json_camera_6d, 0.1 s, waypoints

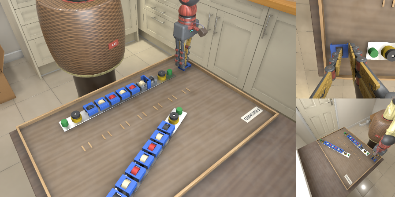R 146 -155 988, 2 74 67, -75 46 -48, 18. Base. Camera 599, -2 -74 -67
{"arm": {"position": [0.146, -0.155, 0.988], "rotation": [0.667, 0.495, -0.557, -0.745, 0.459, -0.484], "gripper": 0.018}, "base": [0.000, 0.000, 0.000]}

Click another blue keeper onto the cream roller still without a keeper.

{"arm": {"position": [0.145, -0.152, 0.991], "rotation": [0.667, 0.493, -0.559, -0.745, 0.460, -0.483], "gripper": 0.000}, "base": [0.001, 0.000, 0.000]}
